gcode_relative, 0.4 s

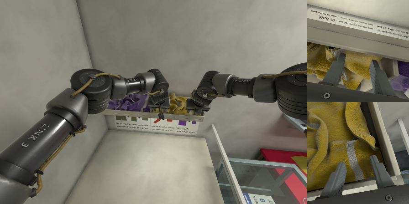R 763 -144 562, 59 -1 -81, -2 -100 0, 44. L 765 49 558, 59 -1 -81, 2 100 0, 44. Base. Head 7 31. Camera 140 11 990, 85 10 -52, 12 -99 0

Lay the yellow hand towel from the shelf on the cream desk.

T1 G91 G1 X-0.5 Y0.0 Z-5.4
T2 G91 G1 X-0.5 Y-0.2 Z-5.4
